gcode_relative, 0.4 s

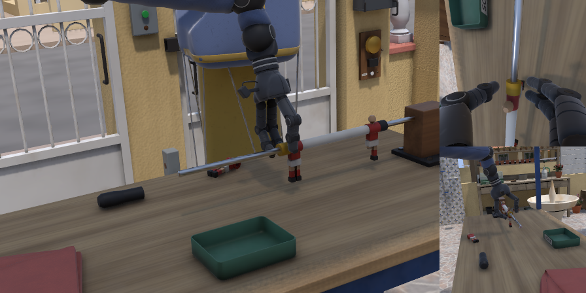R 913 -48 922, 32 12 -94, -88 -32 -35, 53, tips 0 -38 176, 15 37 178, -15 37 178. Camera 2247 -328 1378, -95 9 -31, 12 99 -7

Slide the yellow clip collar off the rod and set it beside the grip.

G91 G1 X-0.6 Y-2.9 Z-0.8 A0.0 B0.0 C0.0 S34.9
M100 (thumb) 0.0 11.5 0.1
M100 (index) 0.0 -13.1 0.1
M100 (middle) 0.0 -12.1 0.1
